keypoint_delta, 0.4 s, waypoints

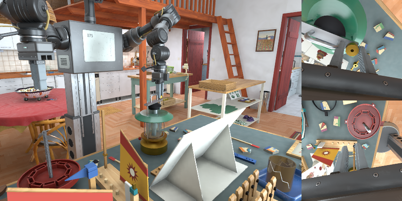R -325 89 547, 0 100 0, -83 0 56, 15. L 46 207 954, 0 100 0, 39 0 92, 30. Base. Camera 490, 0 24 97, 100 0 0

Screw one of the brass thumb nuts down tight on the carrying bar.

L500475500500500501501500501 B500500500
